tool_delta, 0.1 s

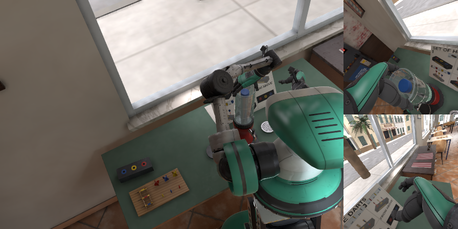R 409 1197 1082, -44 64 63, 82 0 57, 63, tips 15 8 124, 24 85 126, 7 86 125, -10 40 66, -22 39 59. L 179 1111 954, 1 100 0, 100 -1 -2, 94, tips 15 7 124, 22 -105 124, 4 -100 125, -12 -98 121, -28 -104 102. Base. Camera 2325, -12 79 60, 99 15 0

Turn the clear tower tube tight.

R500499501500500500501t500500500m500500500r500500500l501501499 L500497503499501555485t501452499i499528505m501517500r500500500l500499500 B500500500
